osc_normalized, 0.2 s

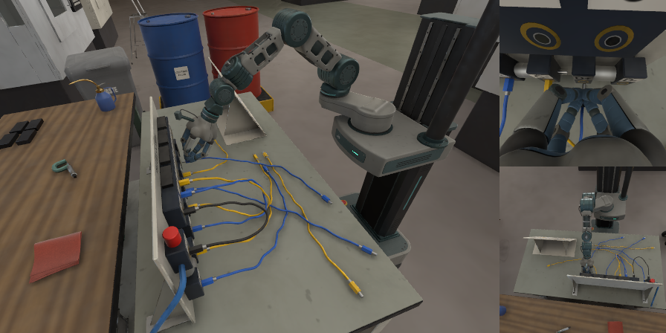R 736 -93 98, 58 4 -81, -52 -75 -41, 5, tips 0 -9 157, 7 0 157, 0 15 159, -13 0 159. Base. Camera 693 653 632, -18 -74 -65, -96 28 -6

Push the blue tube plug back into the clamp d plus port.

[0.052, 0.003, 0.004, -0.002, -0.003, 0.009, 0.99, 0.000, 0.000, 0.000, 0.000, 0.000, 0.000, 0.000, 0.000, 0.000, 0.000, 0.000, 0.000, 0.000, 0.000, 0.000]
